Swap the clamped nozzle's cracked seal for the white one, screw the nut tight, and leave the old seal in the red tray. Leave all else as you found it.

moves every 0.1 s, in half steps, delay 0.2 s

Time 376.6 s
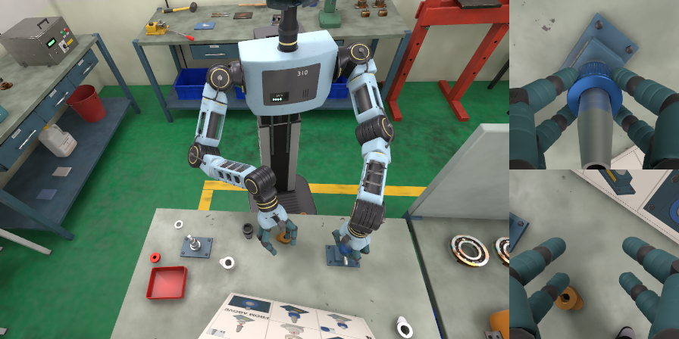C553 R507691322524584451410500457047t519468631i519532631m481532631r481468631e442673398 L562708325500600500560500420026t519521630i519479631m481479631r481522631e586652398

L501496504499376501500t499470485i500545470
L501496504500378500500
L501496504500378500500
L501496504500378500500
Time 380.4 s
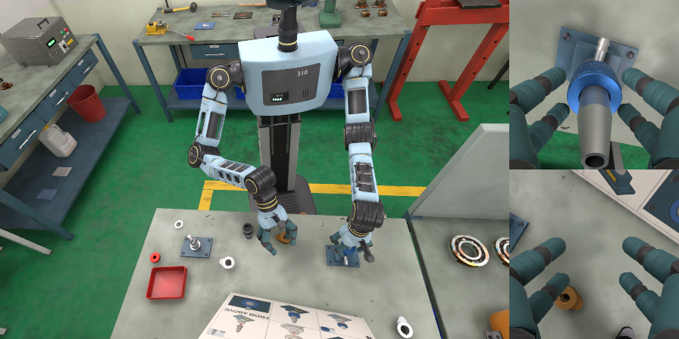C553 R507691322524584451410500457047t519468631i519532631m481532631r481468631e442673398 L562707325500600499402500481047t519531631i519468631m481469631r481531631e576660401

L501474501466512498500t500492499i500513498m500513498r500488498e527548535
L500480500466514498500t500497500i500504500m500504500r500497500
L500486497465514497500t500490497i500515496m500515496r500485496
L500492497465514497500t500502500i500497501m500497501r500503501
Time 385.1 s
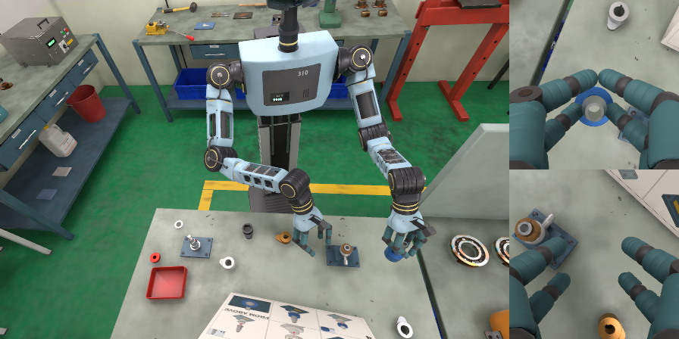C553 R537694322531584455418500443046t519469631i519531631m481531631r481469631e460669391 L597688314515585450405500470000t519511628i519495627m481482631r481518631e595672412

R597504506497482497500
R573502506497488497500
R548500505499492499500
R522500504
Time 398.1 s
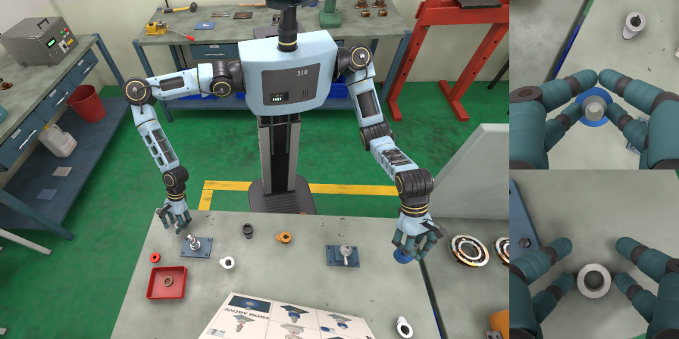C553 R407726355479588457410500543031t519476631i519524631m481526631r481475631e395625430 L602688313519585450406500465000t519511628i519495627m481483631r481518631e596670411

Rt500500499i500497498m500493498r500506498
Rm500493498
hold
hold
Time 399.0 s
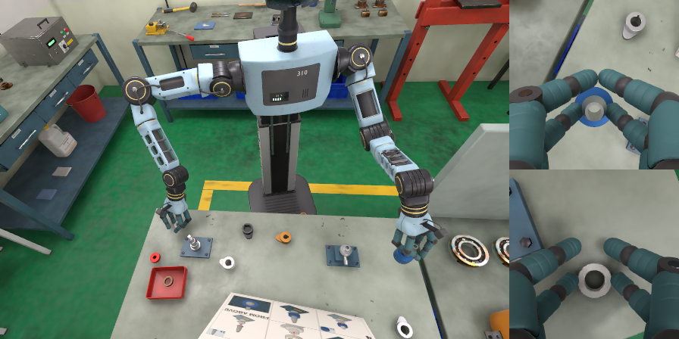C553 R407725355479588457410500543018t519482630i519516629m481523631r481477631e395625430 L602688313519585450406500465000t519511628i519495627m481483631r481518631e596670411

R546420506500490500500
R580434508500484500500
R606458509500478500500
R621476509500474500500
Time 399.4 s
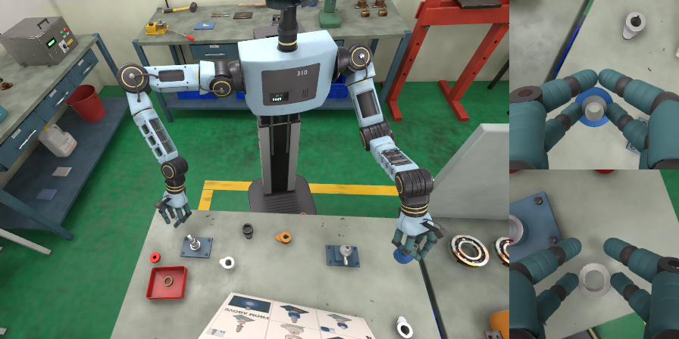C553 R412712355481588456408500540018t519482630i519516629m481523631r481477631e396613430 L602688313519585450406500465000t519511628i519495627m481483631r481518631e596670411

R627484509500472500500
R629488505500472497500
R626486499499472499500
R625488492499472499500
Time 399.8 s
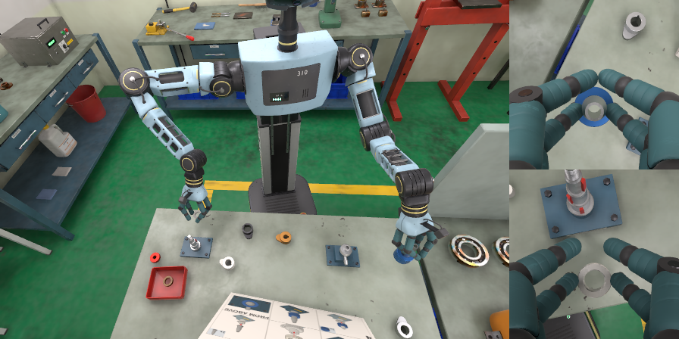C553 R434708356488588454403499525017t519482630i519516629m481523631r481477631e395618430 L602688313519585450406500465000t519511628i519495627m481483631r481518631e596670411

R625486486499472499500
R627488482500472500500
R628486478500472500500
R630486474499472499500
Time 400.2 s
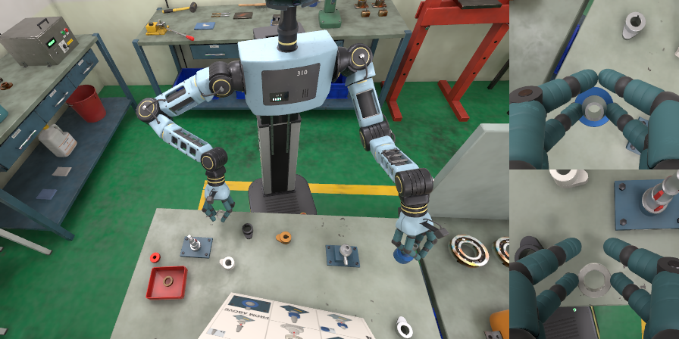C553 R454706355495588453400500510017t519482630i519516629m481523631r481477631e398647429 L602688313519585450406500465000t519511628i519495627m481483631r481518631e596670411

R629486472499472499500
R626488472499472499500
R625488471499472499500
R622488468499472499500
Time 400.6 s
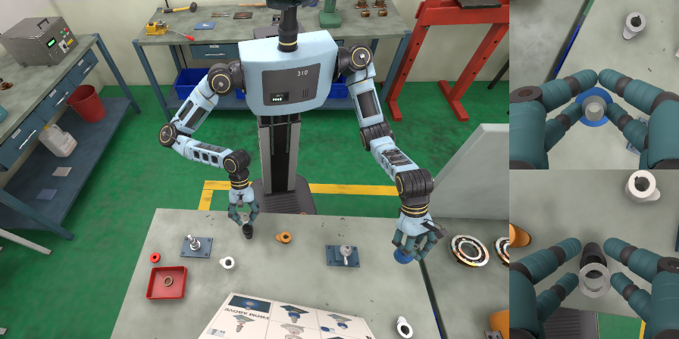C553 R480704349505588453400500490017t519482630i519516629m481523631r481477631e413667419 L602688313519585450406500465000t519511628i519495627m481483631r481518631e596670411

R621486466499472499500
R619488465499472499500e595512444
R619488465499472499500
R619488465499472499500
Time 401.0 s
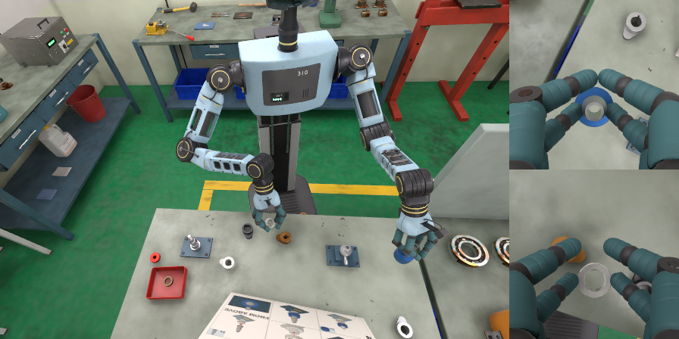C553 R503702342513588455404500473017t519482630i519516629m481523631r481477631e430673406 L602688313519585450406500465000t519511628i519495627m481483631r481518631e596670411

R619488465499472499500
R619488462497474497500
R619488462499474496500
R618488463499474496500e602468469
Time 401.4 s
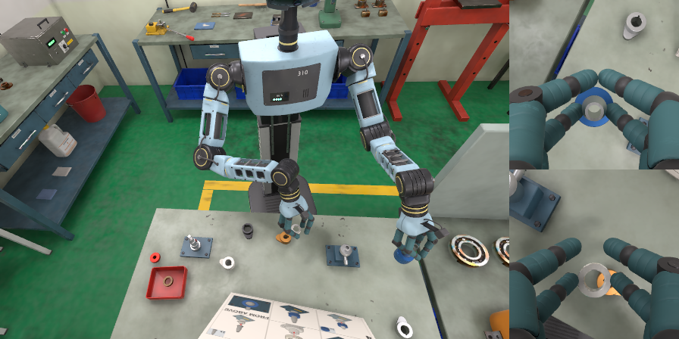C553 R523700336519588457409499458017t519482630i519516629m481523631r481477631e448672396 L602688313519585450406500465000t519511628i519495627m481483631r481518631e596670411

R617488462500474497500e605460475
R615490463499474499500e607452481
R609492466497474497500
R588502472497480497500
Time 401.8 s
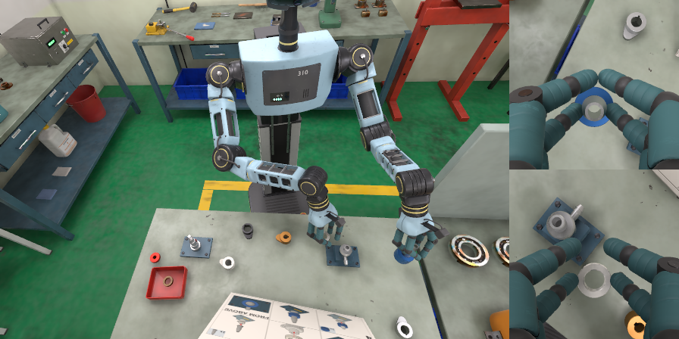C553 R548698328527588462419500441017t519482630i519516629m481523631r481477631e467666389 L602688313519585450406500465000t519511628i519495627m481483631r481518631e596670411

R562516479499486496500e562456497
R530528489
R507530493
R496522498
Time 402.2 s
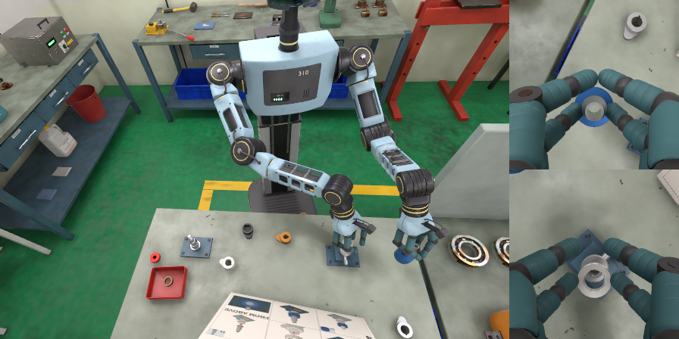C553 R564699323532588466427500431017t519482630i519516629m481523631r481477631e484656387 L602688313519585450406500465000t519511628i519495627m481483631r481518631e596670411

hold
R494504503
hold
hold
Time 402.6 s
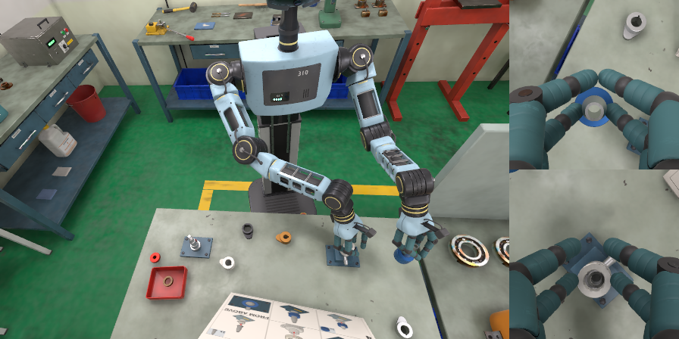C553 R565702322533588465427500431017t519482630i519516629m481523631r481477631e485656388 L602688313519585450406500465000t519511628i519495627m481483631r481518631e596670411

hold
hold
R494498503
R491498502
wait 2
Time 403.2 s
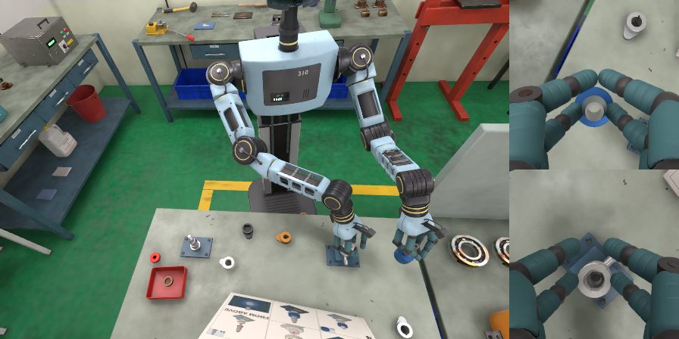C553 R565703322533588465427500432017t519482630i519516629m481523631r481477631e485656388 L602688313519585450406500465000t519511628i519495627m481483631r481518631e596670411

hold
hold
R498502504
R498508504
R498512504
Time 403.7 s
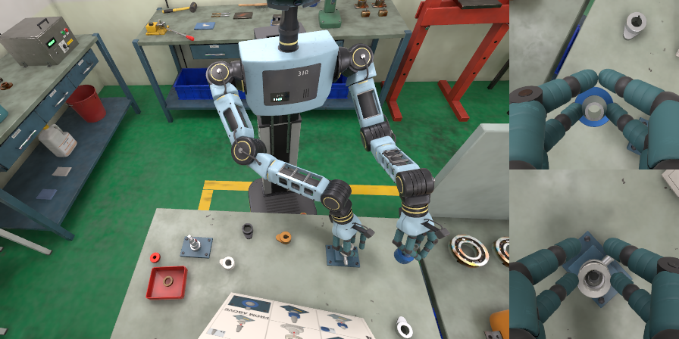C553 R564703322533588465427500432017t519482630i519516629m481523631r481477631e484656388 L602688313519585450406500465000t519511628i519495627m481483631r481518631e596670411

R497514503
R497514503
R497514503
R497512503
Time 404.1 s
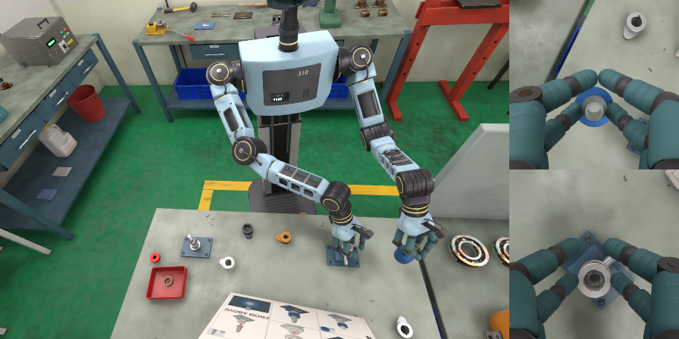C553 R564705322533588465427500432017t519482630i519516629m481523631r481477631e485657388 L602688313519585450406500465000t519511628i519495627m481483631r481518631e596670411

R497512503
Rt500498500i500503501m500497499r500503499
Rt500493501i500509502m500502500r500498500
Rt500490501i500513502m500505500r500494500
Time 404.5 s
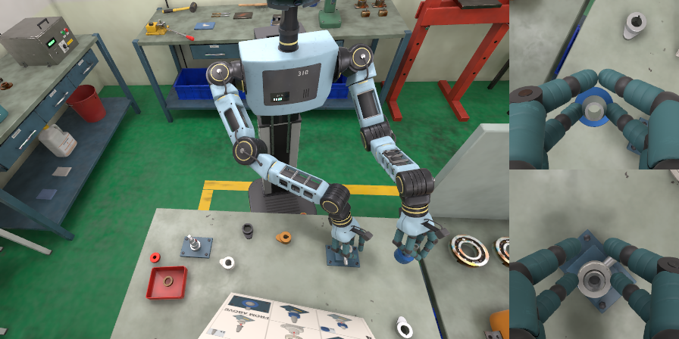C553 R564708322533588465427501432017t519482630i519516629m481523631r481477631e485657389 L602688313519585450406500465000t519511628i519495627m481483631r481518631e596670411

Rt500491501m500506500r500494500
hold
Rt500498500m500502500
hold
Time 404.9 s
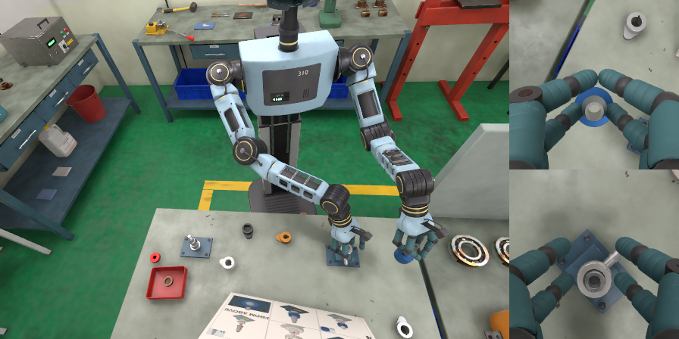C553 R564708322533588465427500432037t519473631i519526631m481527631r481473631e485658389 L602688313519585450406500465000t519511628i519495627m481483631r481518631e596670411

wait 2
R497486503
R496472504
R488448505
R476432503500502500500
R443438503499508499500 L490496504500502500500
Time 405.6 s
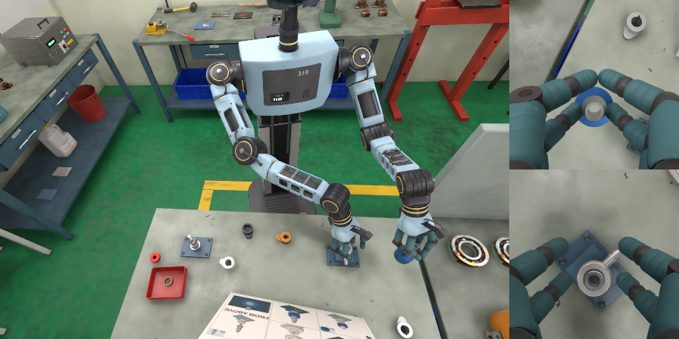C553 R564707322533588465427500432041t519471631i519529631m481529631r481471631e485657388 L602688313518585450406500465000t519511628i519495627m481483631r481518631e596670411

R411456503496514498500 L480496508500504500500
R387474503496518498500e401532498 L461494511500510500500
R378484503497518497500e401532507 L443492517500514500500
R378488503497518497500e403526512 L423492522500520500500
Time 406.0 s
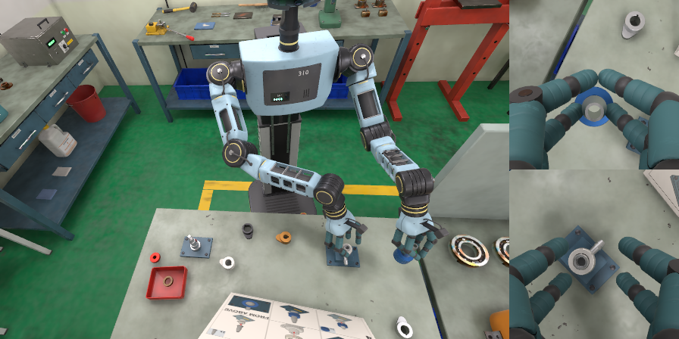C553 R556696322532587463424500435041t519471631i519529631m481529631r481471631e474658385 L601688313518585450406500466000t519511628i519495627m481483631r481518631e596671411

R378490503497518500500e404520517 L405492524500526500500
R378490503497518500500e408514521 L394494526500530500500
R381490503497518500500 L391492526500532500500
R388492502499518499500 L397492526500530500500
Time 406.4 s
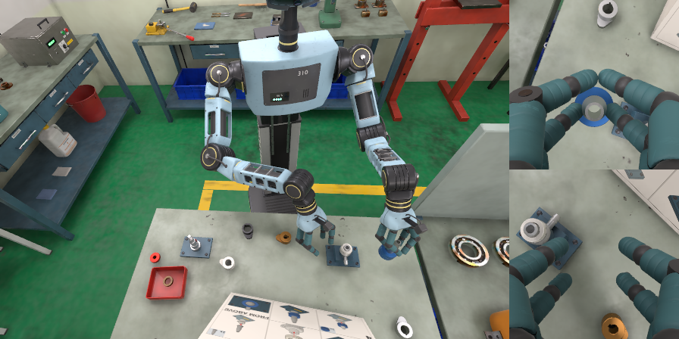C553 R537694322530585457418500443041t519471631i519529631m481529631r481471631e455663388 L591687316513585448403500475000t519511628i519495627m481483631r481518631e593673413

R399492502499516499500 L408494524500526500500
R425494501499512499500 L427498521500522500500
R450496502497508500500 L446502514501516501500e490502501
R476496503 L468510510501510501500
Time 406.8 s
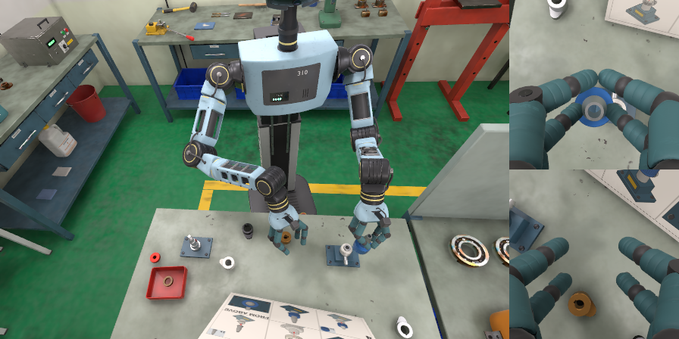C553 R513692322525584452412500453041t519471631i519529631m481529631r481471631e440665393 L569686320503584446400501496000t519511628i519495627m481483631r481518631e587676414

R491498502 L487514506
R500498503501500501500 L498512504
hold
hold
